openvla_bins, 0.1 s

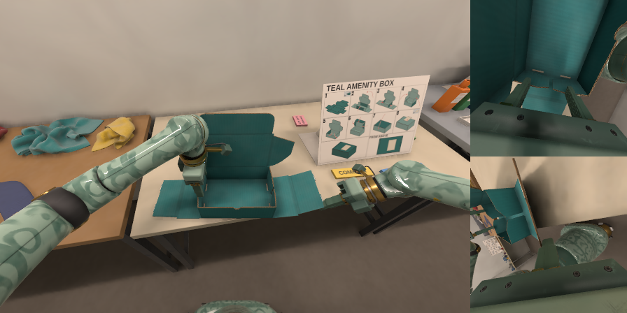R 264 150 539, -71 46 53, 70 48 53, 0. L -106 81 556, 0 65 76, -1 76 -65, 69. Base. Head 0 49. Camera 1335, 0 -66 -75

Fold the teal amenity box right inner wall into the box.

116 116 118 127 132 124 0 128 128 128 128 128 128 160 128 128 128 128 128
